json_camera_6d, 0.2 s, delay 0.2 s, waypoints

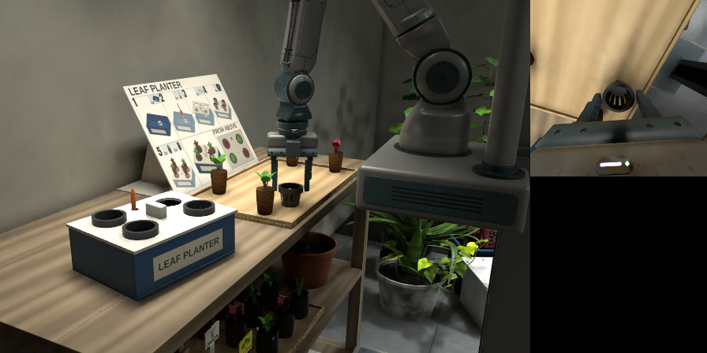R 59 20 1174, -2 96 28, 100 1 2, 63. Base. Camera 404, 1 -96 -28
{"arm": {"position": [0.059, 0.020, 1.174], "rotation": [-0.011, -0.280, 0.960, 1.000, 0.012, 0.015], "gripper": 0.063}, "base": [0.000, 0.000, 0.000]}

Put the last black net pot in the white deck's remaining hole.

{"arm": {"position": [0.059, 0.021, 1.174], "rotation": [-0.021, -0.283, 0.959, 1.000, 0.008, 0.024], "gripper": 0.057}, "base": [0.000, 0.000, 0.000]}
